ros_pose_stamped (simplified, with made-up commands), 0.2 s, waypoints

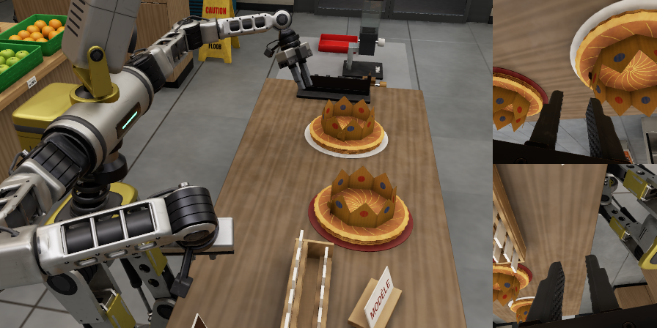R 366 -282 279, -13 50 -86, -96 -26 0, 24. L 423 572 205, 44 -26 -86, 52 86 0, 26. Base. Camera 591 -869 892, -20 80 -57, 97 24 -1
right_pose: {position: {x: 0.3658, y: -0.2822, z: 0.2792}, orientation: {x: -0.766, y: 0.584, z: 0.212, w: 0.163}}
right_gripper: {position: 0.0238}
left_pose: {position: {x: 0.4230, y: 0.5723, z: 0.2049}, orientation: {x: 0.259, y: 0.929, z: -0.071, w: 0.257}}
left_gripper: {position: 0.0258}
base: {forward: 0.0000, left: 0.0000, turn_left: 0.000}

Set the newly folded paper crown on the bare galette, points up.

finished: true
